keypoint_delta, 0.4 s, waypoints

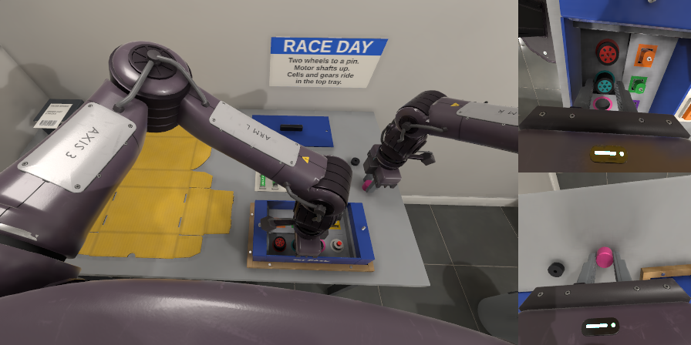R 327 615 356, 0 100 0, -3 0 -100, 27. L 103 607 179, 0 100 0, 4 0 100, 37. Base. Head 7 57. Camera 640, 0 84 54, 100 0 0

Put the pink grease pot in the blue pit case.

R500500500500500473502500527 L499459523514499497486499502 B500500500
